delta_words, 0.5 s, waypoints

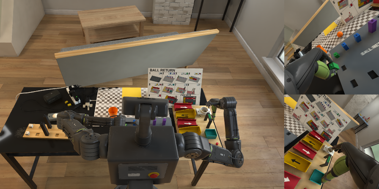R 494 1025 873, 0 100 -2, -5 2 100, 96, tips 15 -12 123, 21 106 124, 4 106 125, -13 107 122, -28 104 102. L -73 1157 822, 0 100 1, 4 1 -100, 7, tips 15 -30 124, 16 -60 125, 7 -45 63, -10 -42 56, -22 -42 51. Base. Camera 1247, 3 71 70, 100 -5 0

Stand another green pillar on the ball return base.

R right 0 tipaway 0t500500500i500500500m500500500r500500500l500500500 L right 18 down 24 near 2 close 7t501485495i502514495m500500500r500500500l500500500 B500500500
